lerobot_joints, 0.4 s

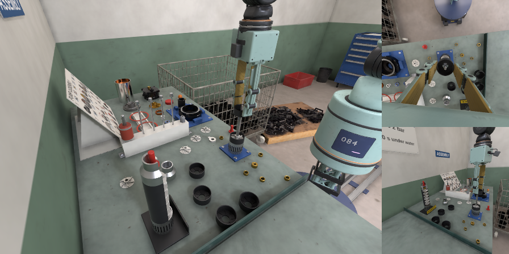R joints 37 25 115 0 40 -2, 551 -388 217, 0 1 -100, 57 82 0, 57. Torso joints 144. Base. Camera 1116 -163 508, -64 -53 -55, -63 78 -1
{"j1.pos": 36.8, "j2.pos": 25.3, "j3.pos": 115.2, "j4.pos": 0.2, "j5.pos": 39.9, "j6.pos": -2.4, "grip.pos": 33, "t1.pos": 143.9, "forward.pos": 0.0, "left.pos": 0.0, "turn_left.pos": 0.0}

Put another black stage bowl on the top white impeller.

{"j1.pos": 36.8, "j2.pos": 30.5, "j3.pos": 118.4, "j4.pos": 0.2, "j5.pos": 31.0, "j6.pos": -2.4, "grip.pos": 29, "t1.pos": 143.9, "forward.pos": -0.1, "left.pos": 0.1, "turn_left.pos": 0.0}
